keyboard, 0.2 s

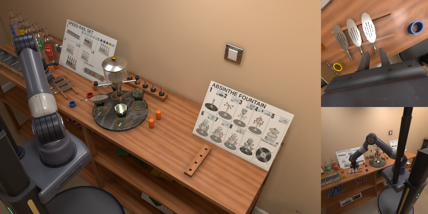R -631 1212 1397, 16 98 13, 63 0 -77, 30. Base. Camera 1290, 0 71 71, 100 0 0

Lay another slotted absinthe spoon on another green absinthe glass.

> a1 f13
